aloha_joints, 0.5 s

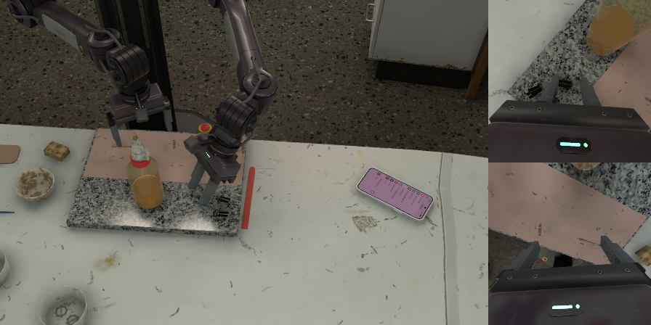R joints -9 4 -24 107 4 -98 20, 376 -98 72, 0 0 -100, 0 -100 0, 110. L joints 30 -9 -3 48 -50 -61 -27, 565 -34 44, 7 -48 -87, -99 -14 -1, 38. Torso joints 811. Camera 1297 -226 1074, -58 24 -78, 39 92 -1
[0.523, -0.164, -0.061, 0.843, -0.865, -1.068, -0.479, 0.35, -0.150, 0.077, -0.413, 1.876, 0.065, -1.707, 0.355, 1.00, 0.811]

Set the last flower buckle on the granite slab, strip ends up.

[0.573, -0.099, -0.162, 0.918, -1.114, -1.030, -0.147, 0.35, -0.149, 0.076, -0.413, 1.876, 0.064, -1.709, 0.354, 1.00, 0.810]
